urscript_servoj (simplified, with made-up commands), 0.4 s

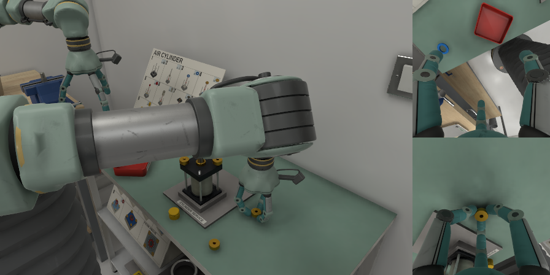R joints 91 32 -124 78 -99 67 18, 559 -246 15, 0 0 -100, -99 -12 0, 21, tips 0 -18 146, 16 9 146, -16 9 146. L joints 105 55 -100 122 -115 106 -57, 410 254 223, 0 0 -100, 0 -100 0, 142, tips 0 82 147, 71 -41 147, -71 -41 147. Torso joints 386. Base. Camera 81 -571 566, 60 63 -50, 71 -70 -3
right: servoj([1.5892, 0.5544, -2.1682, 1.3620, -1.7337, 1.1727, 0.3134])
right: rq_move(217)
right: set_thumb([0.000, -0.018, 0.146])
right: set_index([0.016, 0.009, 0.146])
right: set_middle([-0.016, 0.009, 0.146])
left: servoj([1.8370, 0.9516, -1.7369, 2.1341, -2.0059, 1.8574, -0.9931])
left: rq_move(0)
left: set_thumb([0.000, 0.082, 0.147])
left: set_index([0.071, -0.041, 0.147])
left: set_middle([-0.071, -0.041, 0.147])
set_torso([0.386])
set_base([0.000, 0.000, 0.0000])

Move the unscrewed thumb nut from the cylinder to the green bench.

right: servoj([1.5883, 0.5525, -2.1683, 1.3580, -1.7315, 1.1749, 0.3087])
right: rq_move(219)
right: set_thumb([0.000, -0.019, 0.146])
right: set_index([0.017, 0.009, 0.146])
right: set_middle([-0.017, 0.009, 0.146])
left: servoj([1.8367, 0.9505, -1.7372, 2.1323, -2.0056, 1.8576, -0.9941])
set_base([0.000, 0.000, 0.0002])
